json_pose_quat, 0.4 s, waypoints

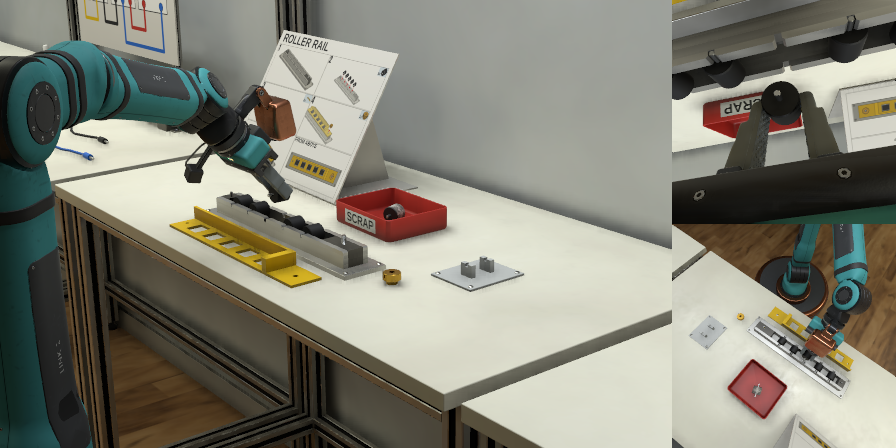R 697 -7 86, 56 -34 -76, 51 86 -1, 28. Camera -916 -833 602, 87 39 -31, 40 -92 -3
{"arm": {"position": [0.697, -0.007, 0.086], "rotation": [0.334, 0.249, 0.904, -0.095], "gripper": 0.028}}

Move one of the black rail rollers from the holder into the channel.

{"arm": {"position": [0.698, 0.001, 0.066], "rotation": [0.333, 0.248, 0.905, -0.092], "gripper": 0.000}}
